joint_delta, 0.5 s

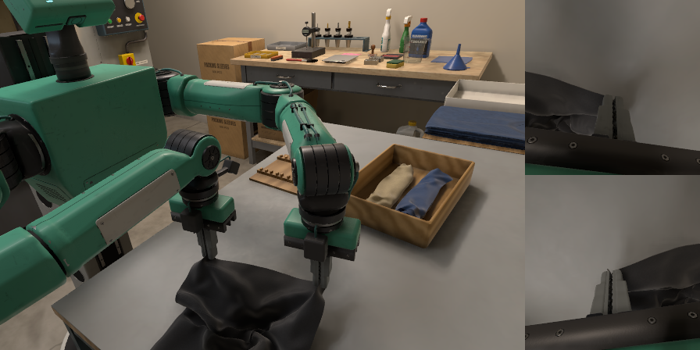R joints 87 35 -83 120 -89 97 -11, 469 -105 78, 0 -1 -100, 100 9 0, 2. L joints 91 -1 -86 58 88 -93 -27, 688 -82 78, 1 0 -100, 100 9 1, 2. Torso joints 502. Base. Camera 827 -490 514, -45 76 -48, 88 48 -6

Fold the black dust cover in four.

R557529551529590544367498 L546569528618538448698498 B500500500
